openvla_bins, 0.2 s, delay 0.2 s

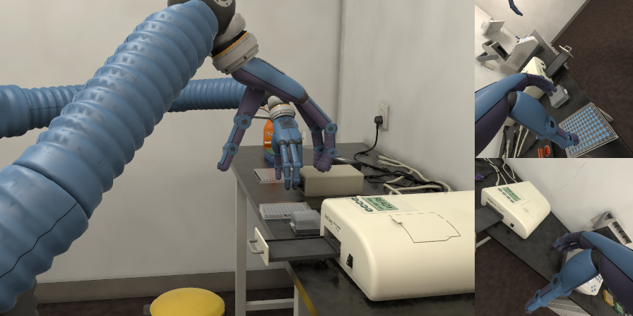R 49 6 798, -1 97 23, 99 -3 14, 116, tips 15 -27 139, 23 111 142, 6 111 142, -11 111 137. L 116 52 1392, 5 99 17, -19 -15 97, 98, tips 15 15 141, 24 -98 142, 6 -98 142, -9 -31 70. Camera 473, 0 -97 -23

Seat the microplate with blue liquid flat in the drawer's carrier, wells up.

128 128 128 128 128 128 255 128 128 128 128 128 128 128 128 128 128 128 128 129 129 130 129 129 129 215 128 128 128 128 128 128 128 128 128 128 128 128
